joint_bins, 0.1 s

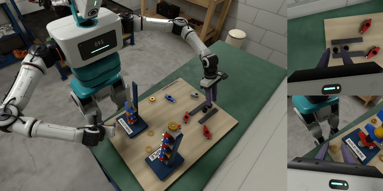R joints 77 49 -96 94 -57 78 -99, 356 -145 40, -47 47 -75, 71 71 0, 51. L joints 85 53 -93 73 -99 61 21, 633 397 63, 37 0 -93, -1 -100 0, 42. Torso joints 381. Base. Camera 832 -311 835, -49 43 -76, 66 76 1

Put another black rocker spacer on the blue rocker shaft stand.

128 128 128 128 128 128 128 103 125 127 128 127 127 125 128 84 128 128 128 128
